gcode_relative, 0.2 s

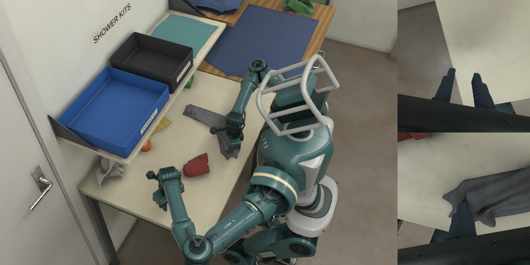R 301 -117 808, 3 -4 -100, 56 -83 5, 0. L 398 289 890, 7 -3 -100, -42 -91 0, 30. Base. Camera -55 982 2255, 28 -59 -76, -91 -41 -1

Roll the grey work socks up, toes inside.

T1 G91 G1 X-6.4 Y3.7 Z1.7 A-1.2 B-0.6 C0.2 S2.0
